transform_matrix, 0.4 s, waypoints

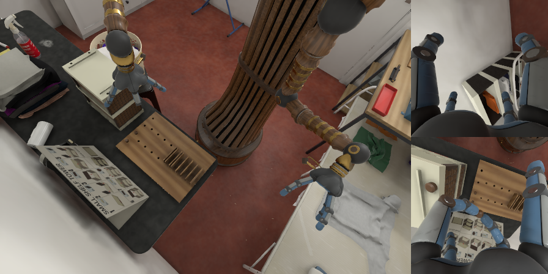R 678 -123 1037, 1 0 -100, 23 97 0, 14, tips 0 -16 162, 129 0 171, 0 17 162, -124 0 174. L 380 664 1000, 81 14 -57, -40 -59 -71, 195, tips 0 110 179, 110 0 179, 0 -110 179, -110 0 179. Base. Camera 823 462 1803, -34 -29 -90, -80 60 10
right matrix: -0.972 0.233 0.013 0.678 0.233 0.972 -0.004 -0.123 -0.014 -0.001 -1.000 1.037; gripper: 0.014; thumb: 0.000 -0.016 0.162; index: 0.129 0.000 0.171; middle: 0.000 0.017 0.162; ring: -0.124 0.000 0.174
left matrix: 0.437 -0.396 0.808 0.380 -0.796 -0.588 0.142 0.664 0.418 -0.706 -0.572 1.000; gripper: 0.195; thumb: 0.000 0.110 0.179; index: 0.110 0.000 0.179; middle: 0.000 -0.110 0.179; ring: -0.110 0.000 0.179
base: 0.000 0.000 0.000

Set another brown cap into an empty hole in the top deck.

right matrix: -0.757 0.653 0.017 0.728 0.651 0.756 -0.067 -0.168 -0.056 -0.040 -0.998 1.102; gripper: 0.000; thumb: 0.000 -0.014 0.161; index: 0.130 0.000 0.171; middle: 0.000 0.013 0.159; ring: -0.130 0.000 0.170
left matrix: 0.437 -0.397 0.807 0.380 -0.797 -0.587 0.143 0.664 0.417 -0.706 -0.573 1.000
